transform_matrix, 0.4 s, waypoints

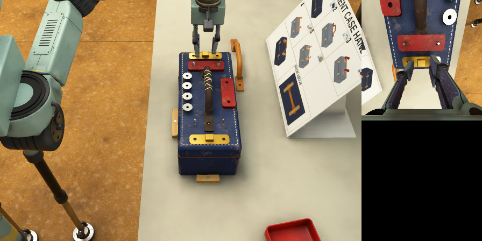R 647 262 964, 0 0 -100, -99 11 0, 34. Base. Camera 521 -524 1639, 4 62 -78, 100 -8 -1
matrix: -0.110 -0.994 -0.001 0.647 -0.994 0.110 -0.002 0.262 0.002 0.001 -1.000 0.964; gripper: 0.034
base: 0.000 0.000 0.000

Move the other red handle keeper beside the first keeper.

matrix: -0.584 -0.812 -0.002 0.657 -0.812 0.584 -0.002 0.246 0.003 0.000 -1.000 0.975; gripper: 0.043
